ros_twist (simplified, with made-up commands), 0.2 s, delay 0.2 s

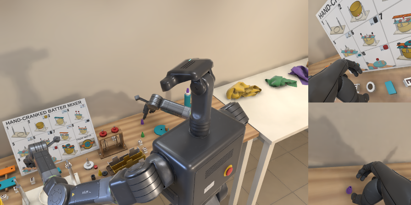R 617 -243 73, 26 25 -93, 68 -73 0, 40, tips 15 19 125, 24 74 125, 6 74 125, -10 40 66, -21 39 59. L 648 400 76, 0 -1 -100, -98 -21 0, 55, tips 15 -12 124, 24 -82 125, 6 -81 126, -10 -40 66, -21 -39 60. Base. Camera -394 497 1059, 63 -51 -58, -65 -76 -4

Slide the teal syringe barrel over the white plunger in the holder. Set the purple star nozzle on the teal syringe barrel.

right_twist: {linear: {x: 0.000, y: 0.000, z: 0.000}, angular: {x: 0.00, y: 0.00, z: 0.00}}
right_gripper: {position: 0.040}
right_thumb: {thumb_x: 0.000, thumb_y: 0.000, thumb_z: 0.000}
right_index: {index_x: 0.000, index_y: 0.000, index_z: 0.000}
right_middle: {middle_x: 0.000, middle_y: 0.000, middle_z: 0.000}
right_ring: {ring_x: 0.000, ring_y: 0.000, ring_z: 0.000}
right_little: {little_x: 0.000, little_y: 0.000, little_z: 0.000}
left_twist: {linear: {x: 0.000, y: 0.000, z: 0.000}, angular: {x: 0.00, y: 0.00, z: 0.00}}
left_gripper: {position: 0.055}
left_thumb: {thumb_x: 0.000, thumb_y: 0.000, thumb_z: 0.000}
left_index: {index_x: 0.000, index_y: 0.000, index_z: 0.000}
left_middle: {middle_x: 0.000, middle_y: 0.000, middle_z: 0.000}
left_ring: {ring_x: 0.000, ring_y: 0.000, ring_z: 0.000}
left_little: {little_x: 0.000, little_y: 0.000, little_z: 0.000}
cmd_vel: {linear: {x: 0.000, y: 0.000}, angular: {z: 0.00}}
